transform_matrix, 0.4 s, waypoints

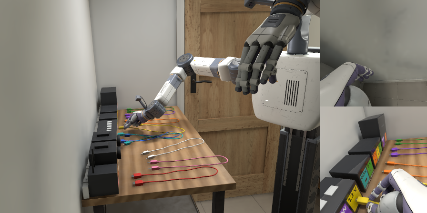R 398 -695 38, 64 -39 -67, -52 -86 0, 0, tips 14 38 124, 16 55 126, 7 44 69, -10 40 61, -21 39 56. L 600 171 433, 0 0 -100, -100 0 0, 96, tips 15 12 123, 21 -106 124, 4 -106 125, -13 -107 122, -28 -104 102. Base. Camera 1104 463 551, -61 -74 -29, -77 64 -2
right matrix: 0.570 -0.516 0.639 0.398 -0.342 -0.857 -0.386 -0.695 0.747 0.001 -0.665 0.038; gripper: 0.000; thumb: 0.014 0.038 0.124; index: 0.016 0.055 0.126; middle: 0.007 0.044 0.069; ring: -0.010 0.040 0.061; little: -0.021 0.039 0.056
left matrix: 0.000 -1.000 0.001 0.600 -1.000 0.000 -0.001 0.171 0.001 -0.001 -1.000 0.433; gripper: 0.096; thumb: 0.015 0.012 0.123; index: 0.021 -0.106 0.124; middle: 0.004 -0.106 0.125; ring: -0.013 -0.107 0.122; little: -0.028 -0.104 0.102
base: 0.000 0.000 0.000

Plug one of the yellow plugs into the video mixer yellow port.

right matrix: 0.569 -0.512 0.644 0.409 -0.339 -0.859 -0.383 -0.698 0.749 -0.001 -0.662 0.036; thumb: 0.016 0.052 0.120; index: 0.019 0.038 0.120; middle: 0.007 0.045 0.066; ring: -0.010 0.042 0.058; little: -0.021 0.040 0.054
left matrix: 0.000 -1.000 0.000 0.602 -1.000 0.000 -0.001 0.170 0.001 0.000 -1.000 0.433
